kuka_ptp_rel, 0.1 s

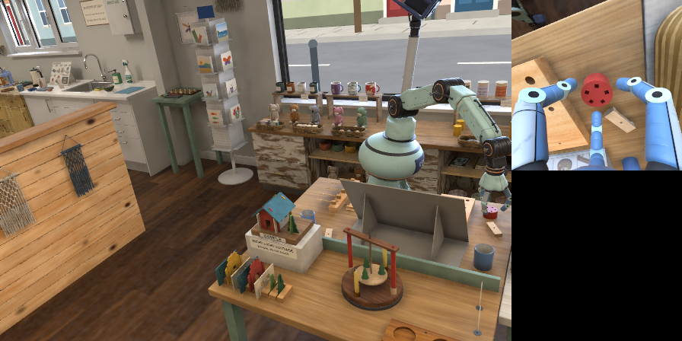R joints 44 55 60 6 60 0, 453 -461 42, 0 0 -100, 69 -73 0, 65, tips 0 -40 147, 35 20 147, -35 20 147. Torso joints 282. Base. Camera 604 -2078 987, -56 71 -42, 82 56 -14

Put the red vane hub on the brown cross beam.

PTP_REL {A1 -0.06, A2 0.34, A3 0.15, A4 0.02, A5 -0.49, A6 0.00}
